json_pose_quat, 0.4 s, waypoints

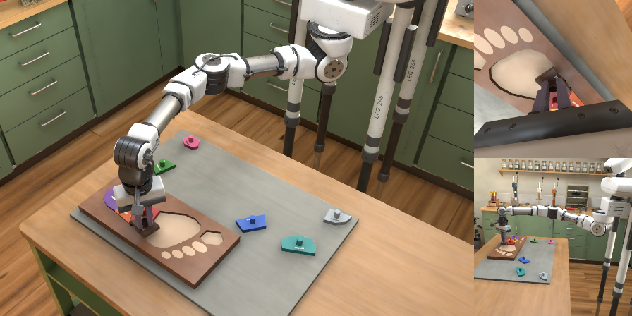R 907 -101 70, 0 0 -100, 85 -53 0, 14. Base. Camera 1407 553 1000, -59 -44 -67, -60 80 1
{"arm": {"position": [0.907, -0.101, 0.070], "rotation": [0.000, -0.874, -0.486, -0.002], "gripper": 0.014}, "base": [0.000, 0.000, 0.000]}

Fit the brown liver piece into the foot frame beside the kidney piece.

{"arm": {"position": [0.908, -0.102, 0.060], "rotation": [0.001, -0.874, -0.487, -0.002], "gripper": 0.000}, "base": [0.001, 0.000, 0.000]}
